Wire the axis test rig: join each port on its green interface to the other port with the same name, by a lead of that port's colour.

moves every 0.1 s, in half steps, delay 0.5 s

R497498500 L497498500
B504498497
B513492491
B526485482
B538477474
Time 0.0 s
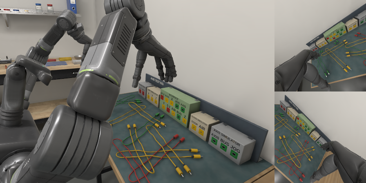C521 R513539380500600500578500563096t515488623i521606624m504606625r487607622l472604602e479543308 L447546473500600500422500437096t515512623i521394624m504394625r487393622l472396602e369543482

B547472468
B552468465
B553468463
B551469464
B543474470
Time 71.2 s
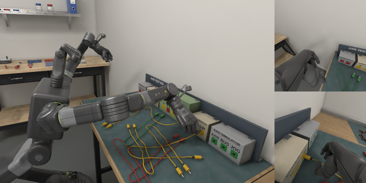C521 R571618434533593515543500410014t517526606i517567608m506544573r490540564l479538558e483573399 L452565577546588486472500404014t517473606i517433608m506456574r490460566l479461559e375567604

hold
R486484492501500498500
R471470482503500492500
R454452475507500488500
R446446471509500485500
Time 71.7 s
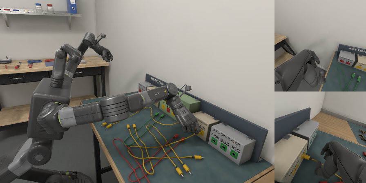C521 R570618434532593515543500410014t517526606i517567608m506543574r490540566l478539560e483573399 L452565577546588486472500404014t517473606i517433608m506456574r490460566l479461559e375567604

R449448471508500486500e462484441
R459458478506500489500
R477476487
R491490495
R497498498
hold
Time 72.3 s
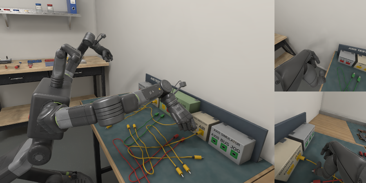C521 R563610430539590518543500410014t517526606i517567608m506543574r490540566l478539560e477570388 L452565577546588486472500404014t517473606i517433608m506456574r490460566l479461559e375567604

hold
Rt500500501i500501502
Rt500494509i498509511
Rt500481517i497523517
Rt499469515i498531513
Rt500469507i500524505
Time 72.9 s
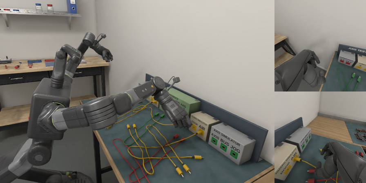C521 R558605427543588520543500410014t517526606i517567608m506543574r490540566l478539560e473569382 L452565577546588486472500404014t517473606i517433608m506456574r490460566l479461559e375567603

Rt498480500i501515499
hold
hold
hold
hold
hold
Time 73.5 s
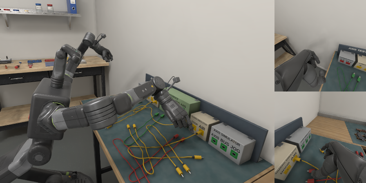C521 R558605427543588520543500410053t517502624i514597625m506544574r490540566l478539560e473569382 L452565577546588486472500404014t517473606i517433608m506456574r490460566l479461559e375567603

R490500520500496497500t500508501i500497501
R480502543500492497500t500513501i500491501
R468506571500486497500t500515501i500488501
R461508586501480496500t500513500i500491500e507490520
R454510599500472493500t500513500i500495498e507490520
R451510606502466491500t500514500i500493499e507492520
R449512612502462491500t500513500i500489500e510494526
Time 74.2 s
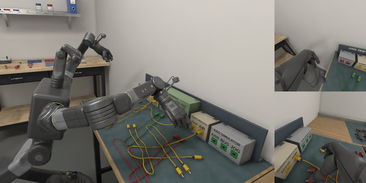C521 R557605429543588521544500410065t515493624i515602625m506544574r490540566l478539560e473569382 L452565577546588486472500404014t517473606i517433608m506456574r490460566l479461559e375567603

R450518611503464492500t500511500i500487500e514498528
R452522605503466492500t500509500i500488500e517502533
R455528594505470494500t500507500i500488500e517504533
R463532580504476495500t500502499i500495499
R470534565502482497500t501518495i502480495m500500498r500500498l501501498
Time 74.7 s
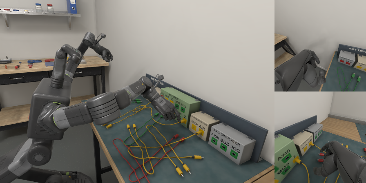C521 R549608450543586529559498420039t515512624i515588625m506544574r490540566l478539560e475567387 L452565577546588486472500404014t517473606i517433608m506456574r490460566l479461559e375567603

R478530549501488498500t500501500i500497500m499500500r500500501l501500500
R483524532501492498500t501511497i502488497m500500499r500500499l500500499
R489512517t499493502i499507502m500500501r500500501l500500501
hold
R498498499
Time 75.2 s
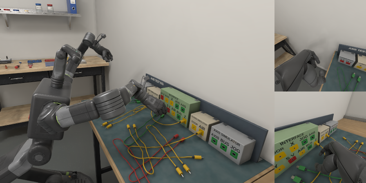C521 R537615477538582542579495439015t515526624i515569625m507544574r490540566l478539560e479567395 L452565577546588486472500404014t517473606i517433608m506456574r490460566l479461559e375567603

hold
hold
hold
hold
hold
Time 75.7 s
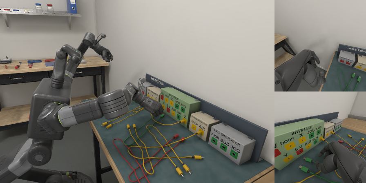C521 R534619483536582544582494443011t515529624i516566625m506543574r490540566l479539560e481569400 L452565577546588486472500404014t517473606i517433608m506456574r490460566l479461559e375567603

hold
R500498497
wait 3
R513506515
R527516534e516508545
R533532546500502500500e520514556
R529542540e519518550
R519546525
R510532513
R500520500501500498500
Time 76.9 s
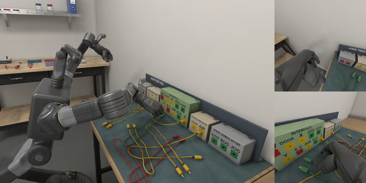C521 R535619483536582544582495443013t515527624i515567625m506544574r490540566l479539560e482569400 L452565577546588486472500404014t517473606i517433608m506456574r490460566l479461559e375567603

hold
Rt500499500
Rt499502500i500498500
Rt499504500i500496500
hold
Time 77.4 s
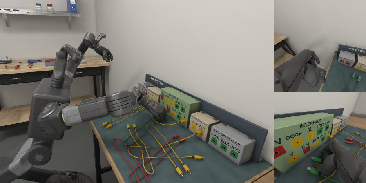C521 R542629492537582544581495442013t515527624i515567625m506544574r490540566l479539560e486573410 L452565577546588486472500404014t517473606i517433608m506456574r490460566l479461559e375567604

Rt499504500i500496500
Rt499503500i500496500
Rt499503500i500496500
Rt498504500i500496500
Rt499504500i501495500
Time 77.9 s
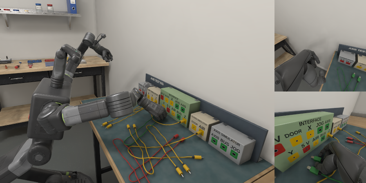C521 R542629492537582544581494442012t516528624i515566625m506543574r490540566l479539560e486574410 L452565577546588486472499404014t517473606i517433608m506456574r490460566l479461559e375567603

R500502497t499507498i501493498
Rt501521492i504480491m500500498r500500498l500500498
Rt503534484i507468483m500500497r500500497
Rt503537481i506466480m500500497r500500497l501500497
R500500497t503537481i506465480m500500497r500500497
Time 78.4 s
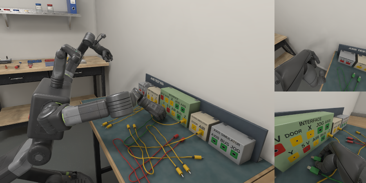C521 R542630492537582544581494442005t516532625i516560626m506543574r490540566l479539560e486574410 L452565577546588486472499404014t517473606i517433608m506456574r490460566l479461559e375567604

Rm500500497r500500497l501501498
Rm500500497r500500497l500500498
Rm500500497r500500497l500500498
hold
Rm500500497r500501497l500501498
